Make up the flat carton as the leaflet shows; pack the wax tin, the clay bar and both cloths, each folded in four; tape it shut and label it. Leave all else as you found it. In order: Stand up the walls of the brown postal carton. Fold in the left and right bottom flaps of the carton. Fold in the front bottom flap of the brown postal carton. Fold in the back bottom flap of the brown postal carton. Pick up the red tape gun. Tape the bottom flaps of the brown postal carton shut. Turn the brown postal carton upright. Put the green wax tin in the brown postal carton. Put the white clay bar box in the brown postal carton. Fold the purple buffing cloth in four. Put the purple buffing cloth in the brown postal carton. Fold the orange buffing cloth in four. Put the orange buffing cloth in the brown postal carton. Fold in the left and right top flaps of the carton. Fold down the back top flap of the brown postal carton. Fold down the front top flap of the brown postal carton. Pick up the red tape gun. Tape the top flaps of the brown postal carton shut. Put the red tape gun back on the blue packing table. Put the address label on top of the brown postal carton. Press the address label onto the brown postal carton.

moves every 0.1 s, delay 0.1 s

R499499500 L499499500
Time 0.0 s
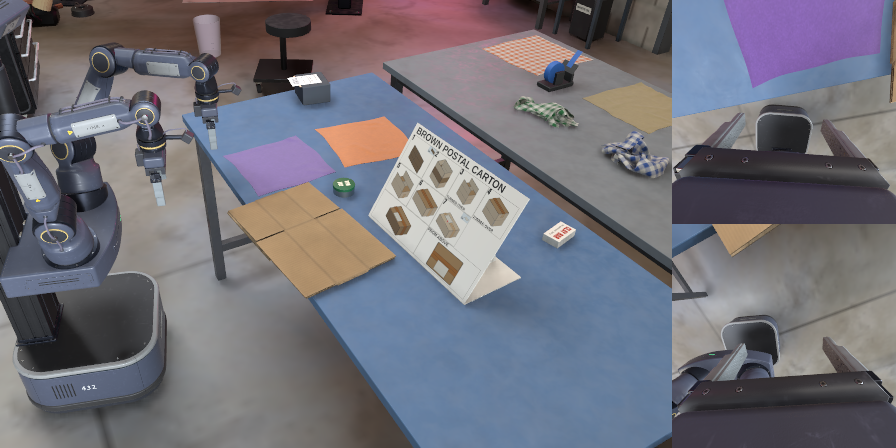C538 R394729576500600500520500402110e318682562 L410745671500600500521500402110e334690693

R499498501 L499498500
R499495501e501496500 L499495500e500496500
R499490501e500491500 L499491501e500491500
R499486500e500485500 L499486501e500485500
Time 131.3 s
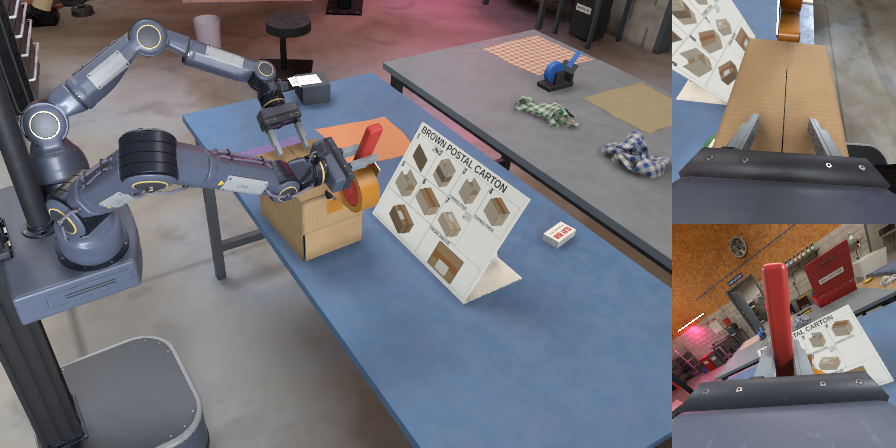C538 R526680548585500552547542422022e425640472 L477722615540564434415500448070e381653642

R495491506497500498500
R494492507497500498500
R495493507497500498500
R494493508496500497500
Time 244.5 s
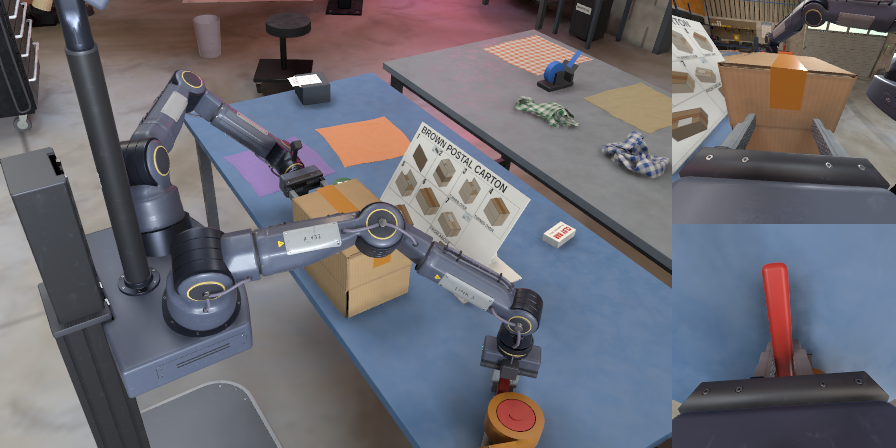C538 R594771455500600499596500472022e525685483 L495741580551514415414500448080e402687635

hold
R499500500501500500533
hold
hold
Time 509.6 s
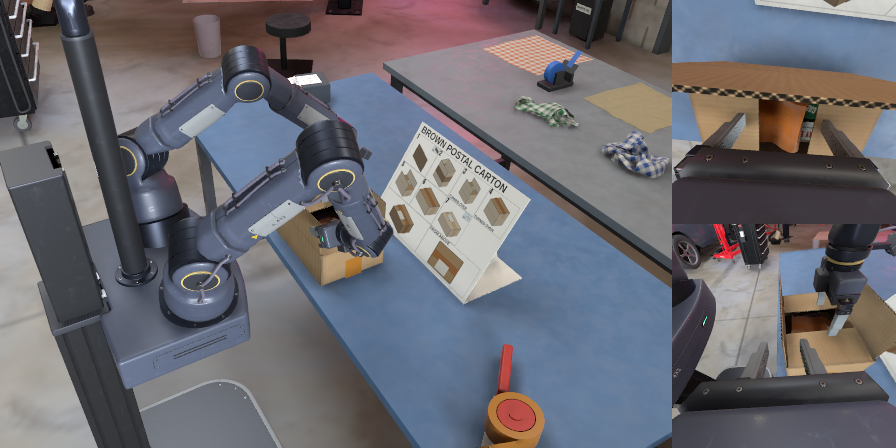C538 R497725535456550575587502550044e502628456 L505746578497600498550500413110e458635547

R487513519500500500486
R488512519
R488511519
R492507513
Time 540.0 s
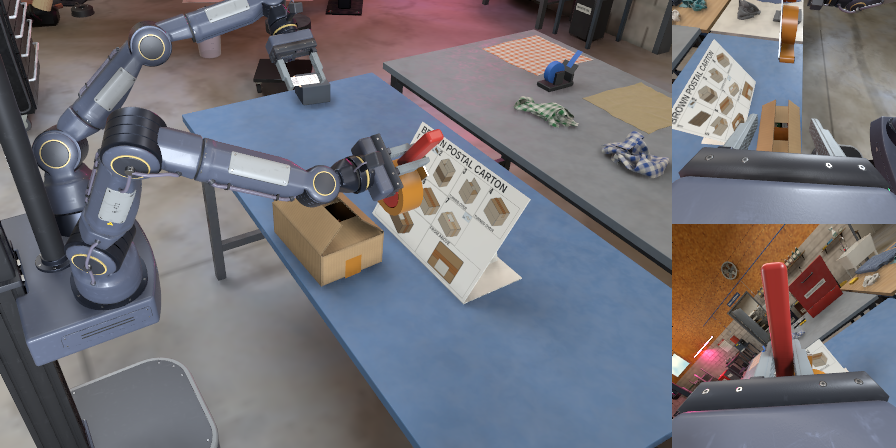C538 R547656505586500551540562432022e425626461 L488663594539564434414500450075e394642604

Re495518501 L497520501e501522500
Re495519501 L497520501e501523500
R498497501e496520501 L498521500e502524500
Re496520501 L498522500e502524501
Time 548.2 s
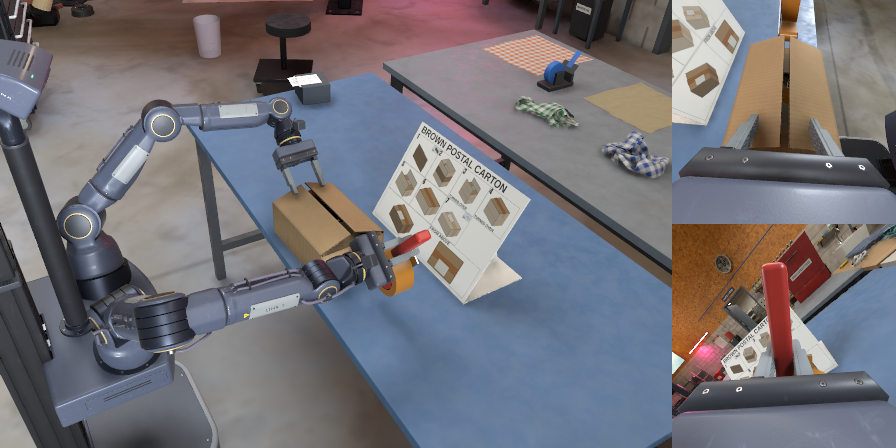C538 R548713505586500551540562432022e431700435 L488739594539564433414500450072e391694607

R499507500 L499509501
R499507501 L499510501501500500497
R498506501 L498510501
R498506501 L498510501
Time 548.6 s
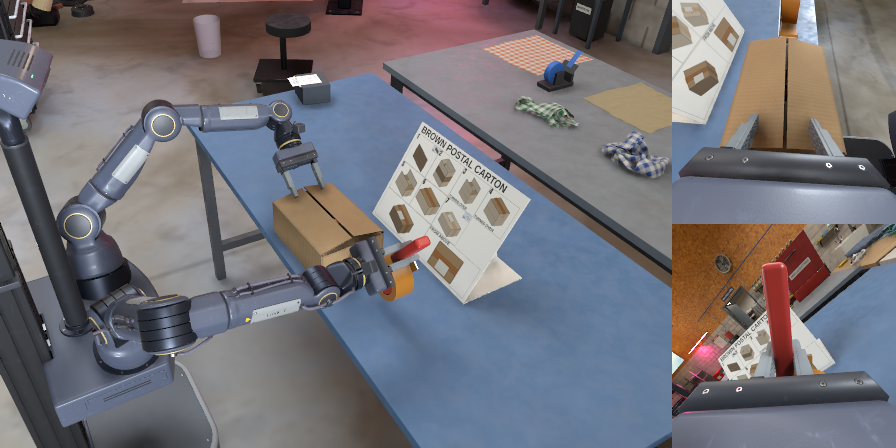C538 R548717505586500551540562432022e432701435 L488742594539564434414501450071e391694607

R499504500
L499506500
hold
hold
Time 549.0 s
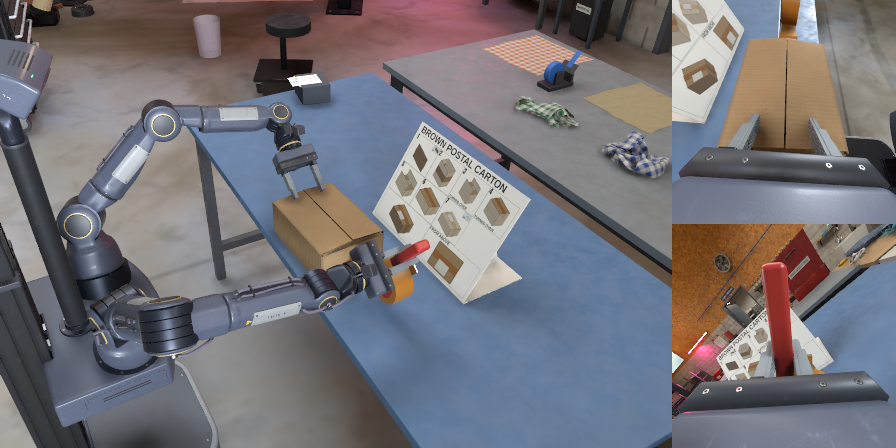C538 R548719505586500551540562432022e432701435 L488743594539564433414501450069e391694607

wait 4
R498497501
hold
hold
hold
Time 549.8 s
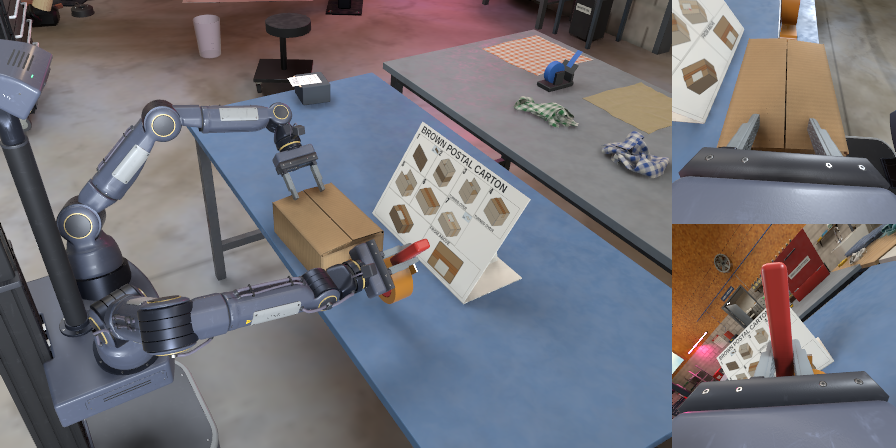C538 R548719505586500551540562432022e432701435 L488743594539564433414501450069e391694607

R498500504 L499505500
R497502508 L499506500
R495502510500499500500 L499507501
R495502509 L498508501
R495503509500499500500 L498508500
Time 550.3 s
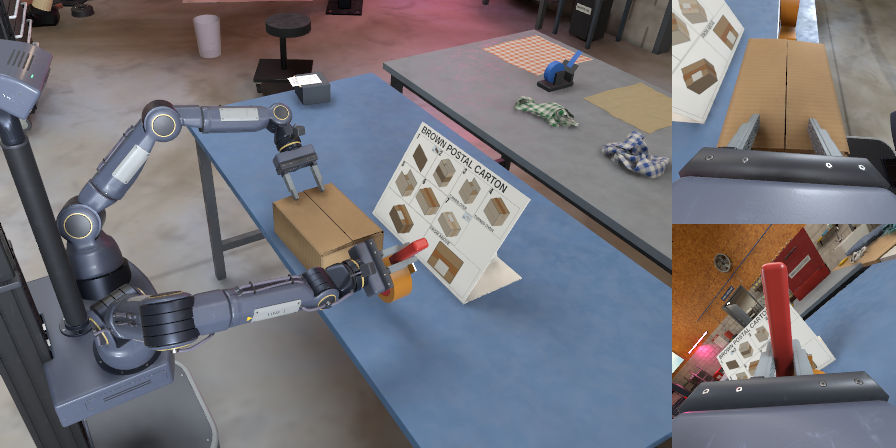C538 R547720508586500551540561432022e433700437 L488743594539563434414501450069e391695607

R496503510501499500500 L498508500
R496503510501499500500 L499509500
R496503510 L499510501
R496501508500499500500
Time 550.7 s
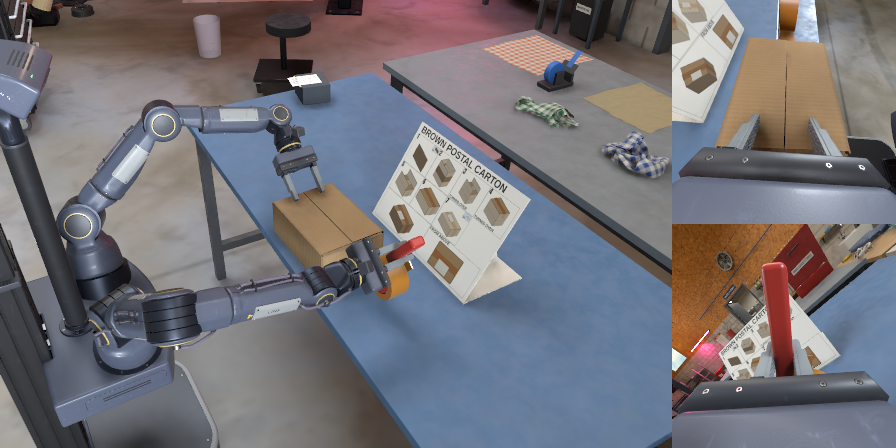C538 R546722512585500552541562433022e434699438 L488744594540563433414501450069e391695608

R496499507 L498510501
R496500506
R496499506
R495498505
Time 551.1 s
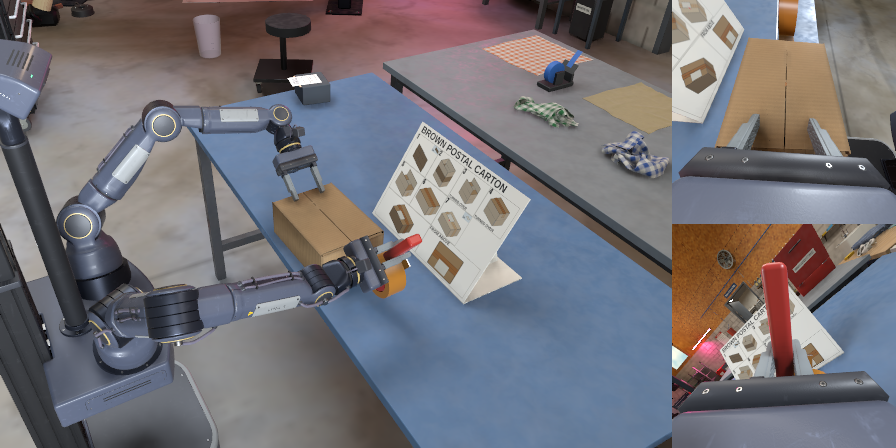C538 R545723514585500553542562433022e434698440 L488744594539563433414500450069e392695608

R495498505
R495499506
R495499507
R496498506
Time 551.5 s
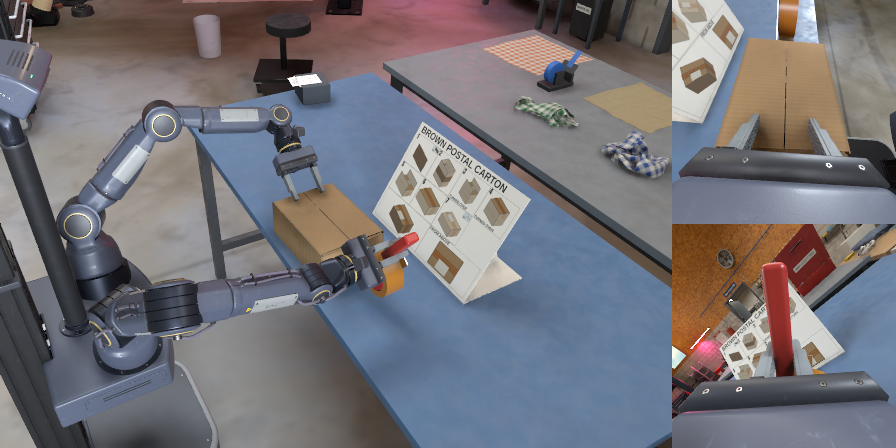C538 R543723516585500552542560432022e434696442 L488744594539563433414500450069e392695608

hold
hold
R497495505
R496493506502500501500
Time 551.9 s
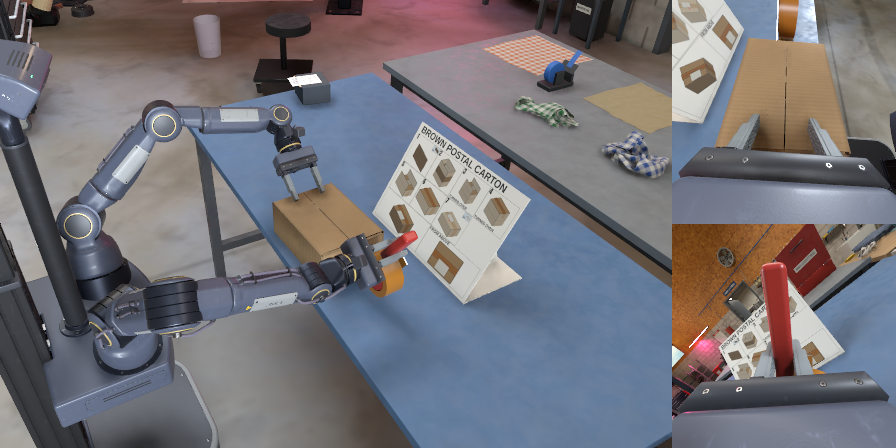C538 R543723516585500552542559431022e434696442 L488744594539563433414500450069e392695608

R496490506
R496490505
R497490505503499502500
R497490505503499501500
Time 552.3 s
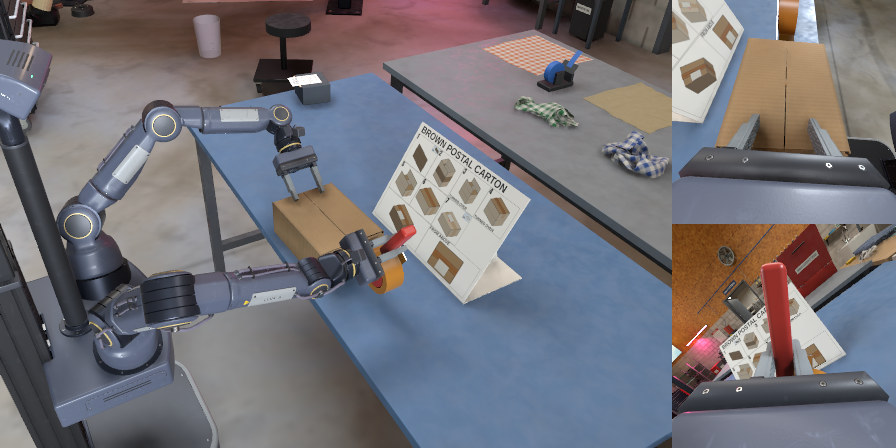C538 R543720517585500552543557430022e433694443 L488744594539563433414500450069e392695608

R496490505502500501500
R496490505
R496490505502499501500
R497490505
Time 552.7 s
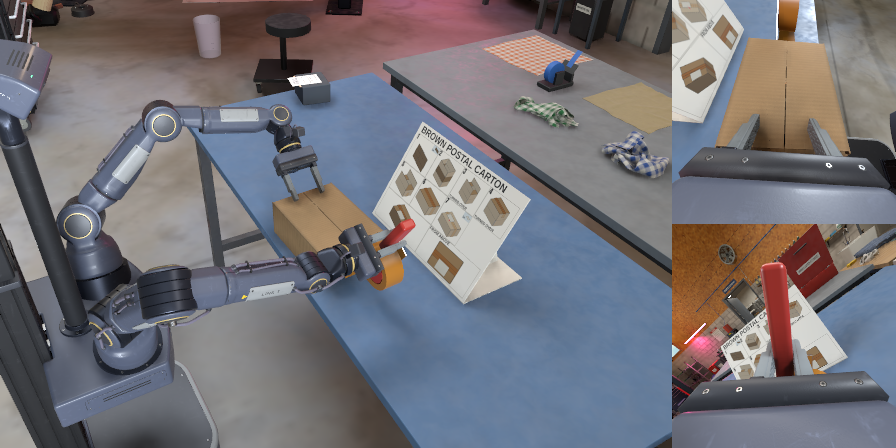C538 R542717518585500552544555429022e431692445 L488744594539563433414500450069e392695608

R497490505503500501500
R497490505502500501500
R496491505502500501500
R496492505502499501500
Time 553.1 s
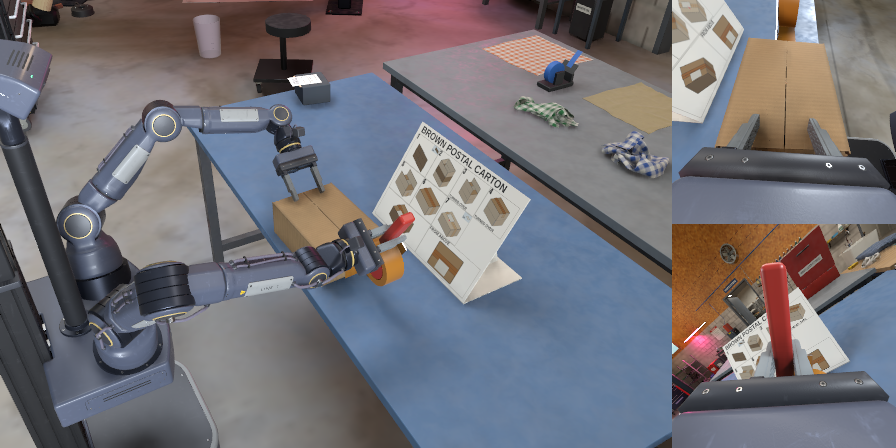C538 R542714519585500552544553428022e430691446 L488744594539563433414500450069e392695608

R496492506502499501500
R496492506502500501500
R496492506501500501500
R496492506
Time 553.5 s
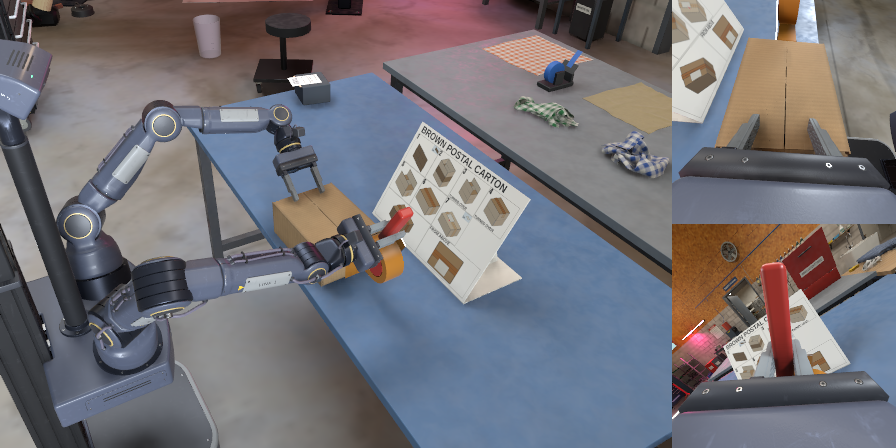C538 R541712520585500552545551426022e429689447 L488744594539563433414500450069e392695608

R496493505502499501500
R496493506502499501500
R496493506502500501500
R496492506502500501500
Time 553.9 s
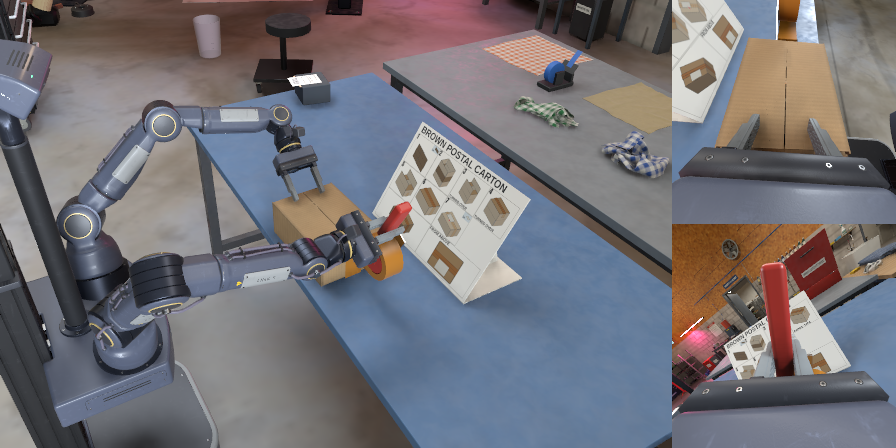C538 R541710521585500553546548425022e428688448 L488744594539563433414500450069e392695608

R496492506502500501500
R496492505502499501500
R496492506502499501500
R496493505502500501500
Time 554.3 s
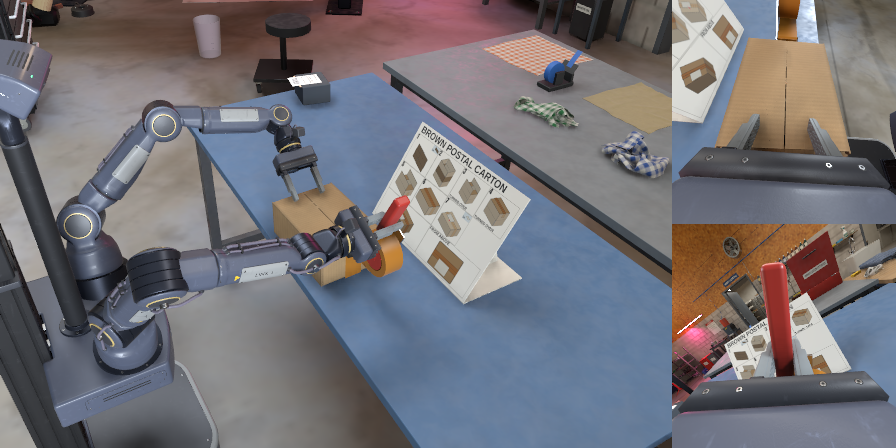C538 R540708522585500553547545424022e427686449 L488744594539563433414500450069e392695608

R496493506502500500500
R496494505
R497494505503500501500
R497494505502500501500
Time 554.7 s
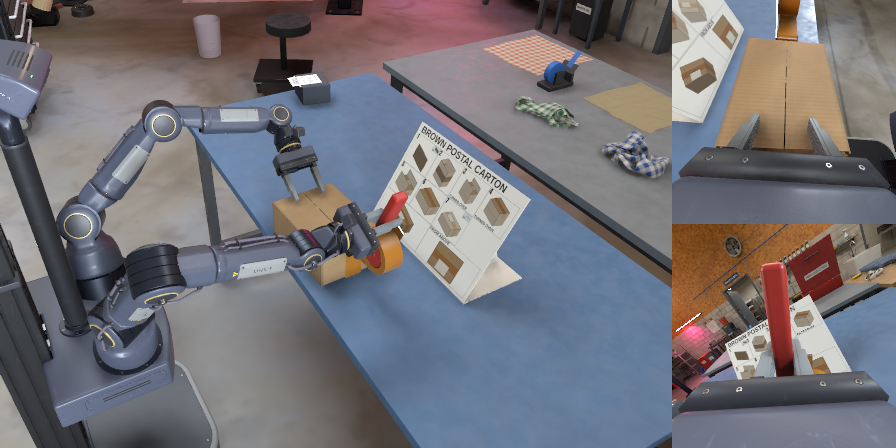C538 R539706522585500552547543423022e426685450 L488744594539563433414500450069e392695608

R496494506
R496494505502499501500
R496494505
R497494505
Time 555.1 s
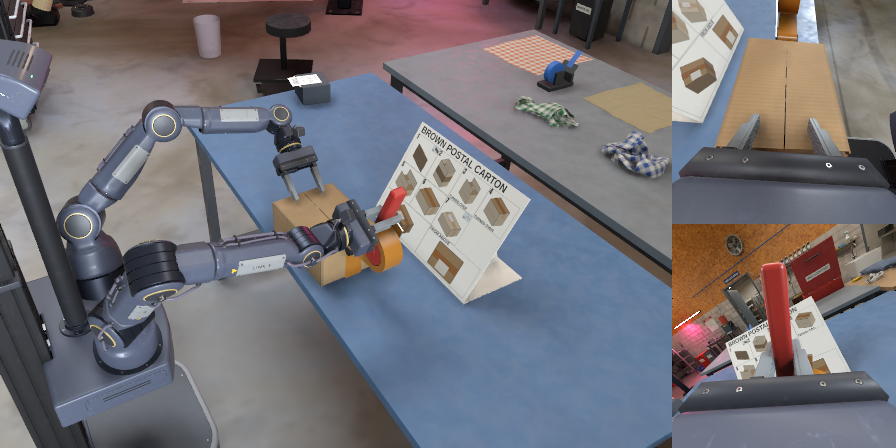C538 R539705523585500553548541422022e425684451 L488744594539563433414500450069e392695608

R496495506502500501500
R496496506501500501500
R496496505
R496496505501499501500
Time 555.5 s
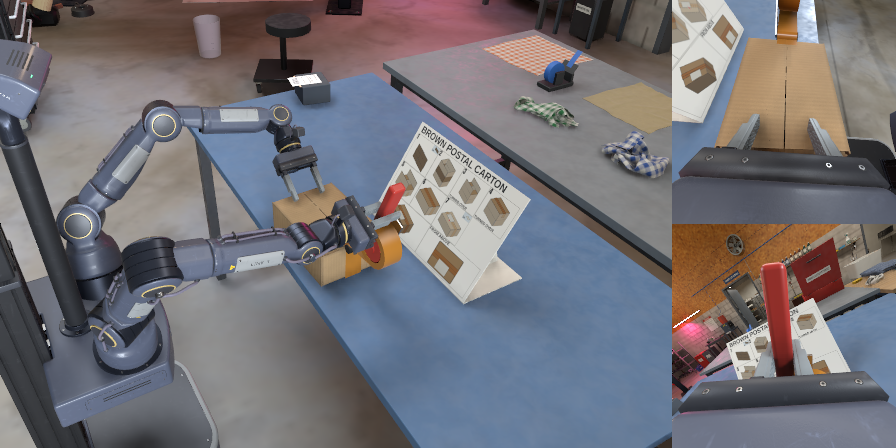C538 R538703524585500552548540422022e425683452 L488744594539563433414500450069e392695608

R496497505
R497498504500500500500
R497497504499500499500
R497497505499500499500
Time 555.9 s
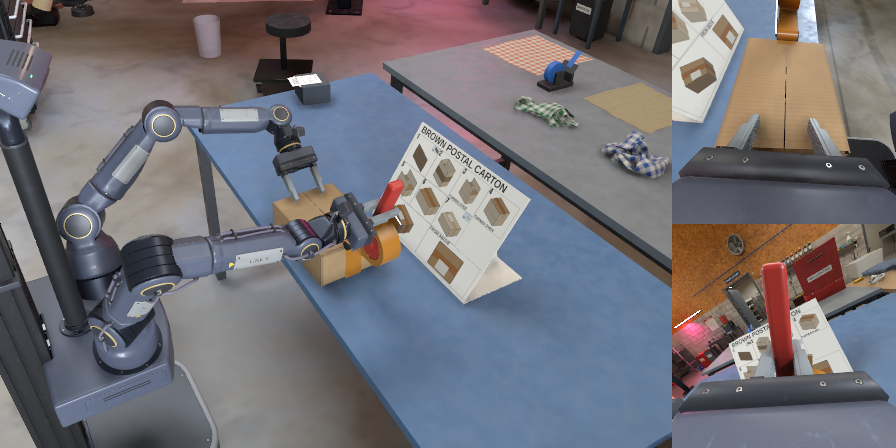C538 R537702526585500553548540422022e424682453 L488744594539563433414500450069e392695608

R497497504499500500500
R497497504499500500500
R496496504
R496496504500500499500
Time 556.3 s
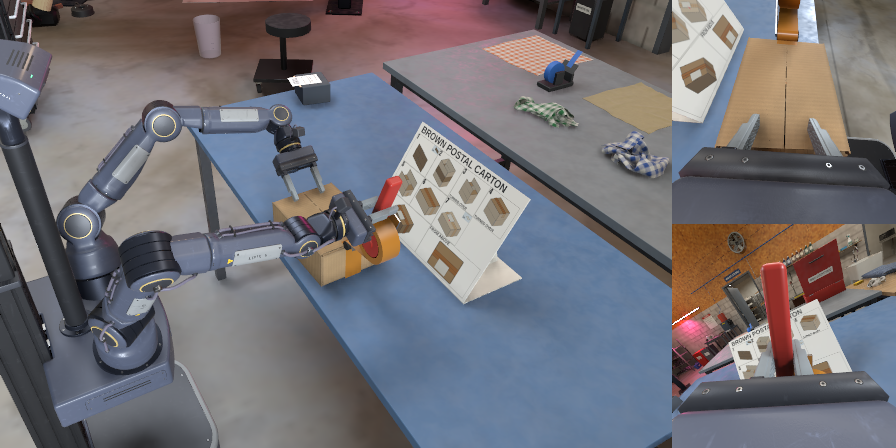C538 R537701527585500553549537421022e423681454 L488744594539563433414500450069e392695608

R497496504500500499500
R497497504499500500500
R497497504499500500500
R497496504
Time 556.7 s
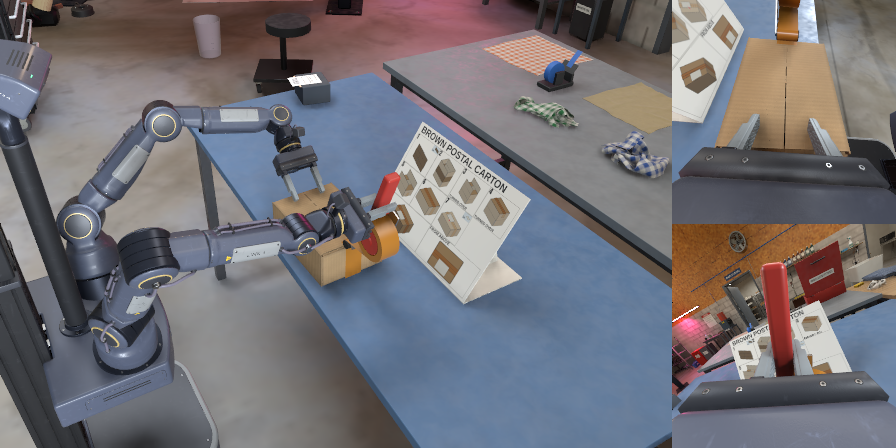C538 R536700528585500553549535420022e423680455 L488744594539563433414500450069e392695608

R497497504499500499500
R497497504
R497497503499500499500
R497497504499500499500
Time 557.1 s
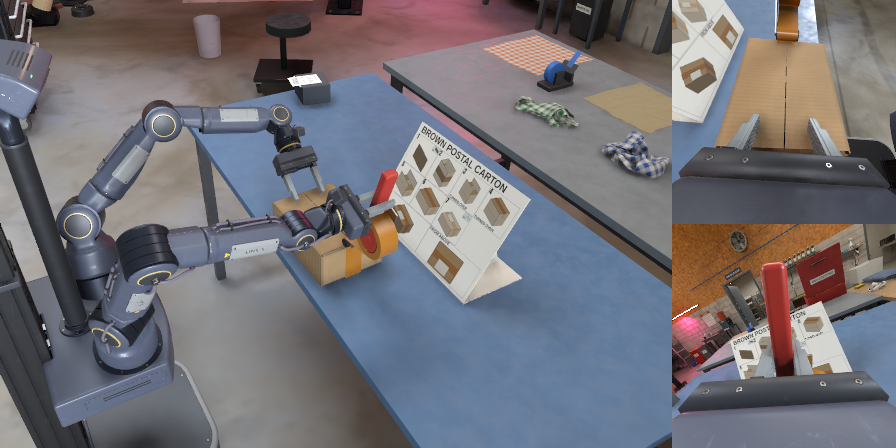C538 R535699529585500553550534420022e422680457 L488744594539563433414500450069e392695608

R497497503498500499500
R496497504498500499500
R496497504498500499500
R497497504498500499500
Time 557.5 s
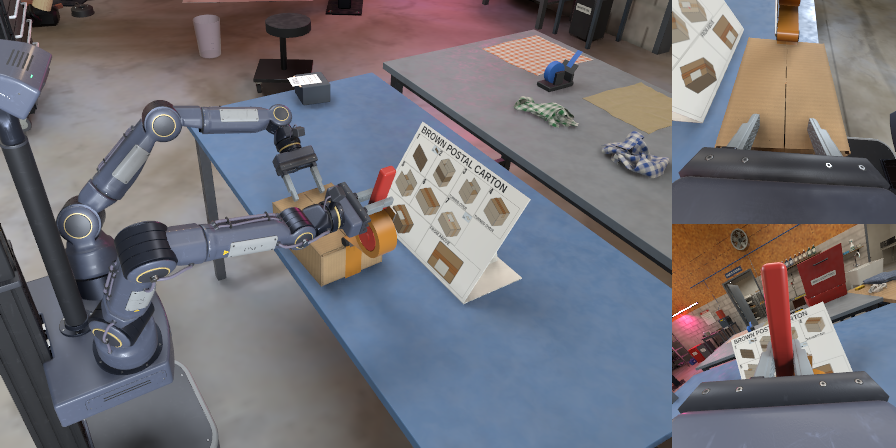C538 R534698531585500553550532419022e421679458 L488744594539563433414500450069e392695608

R498497503498500499500
R497497503498500498500
R497497503
R497497503498500499500
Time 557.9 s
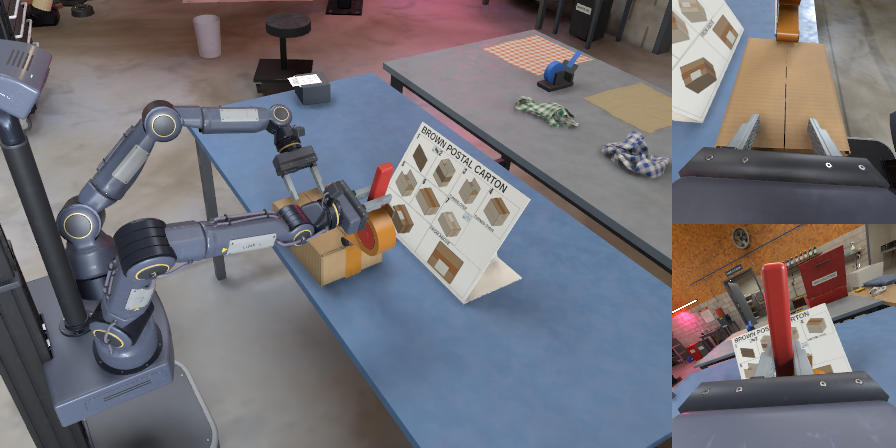C538 R533698532585500553550529419022e421678459 L488744594539563433414500450069e392695608

hold
R498498501
hold
hold
R497498503499500499500
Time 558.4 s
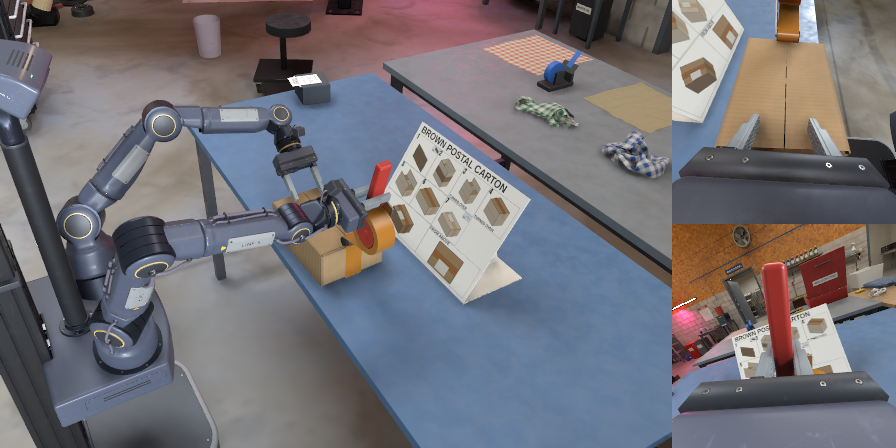C538 R533697533585500553550527418022e420678459 L488744594539563433414500450069e392695608

R496497506498500498500
R494497507498500498500
R494497507497500498500
R494497507
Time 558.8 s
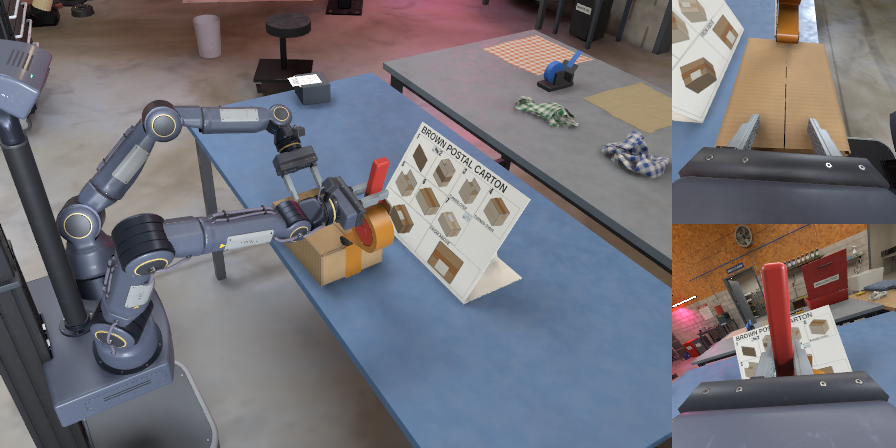C538 R532697535585500552551525418022e420677460 L488744594539563433414500450069e392695608

R495497508497500498500
R495497508497500498500
R495497507497500498500
R494497507497500498500
